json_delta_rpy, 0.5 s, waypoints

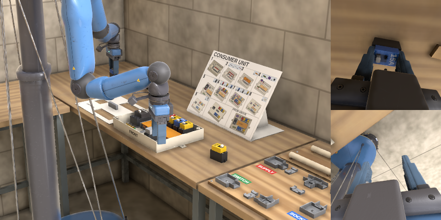R 335 -393 142, 0 0 -100, 16 -99 0, 62. L 189 731 53, 0 0 -100, 37 -93 0, 43. Base. Camera 196 -2025 850, 9 93 -35, 100 -10 0

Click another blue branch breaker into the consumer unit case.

{"right": {"position": {"x": 0.1, "y": 0.2, "z": 0.1}}, "left": {"position": {"x": 0.3, "y": 0.4, "z": 45.6}, "grip": 0.35}}
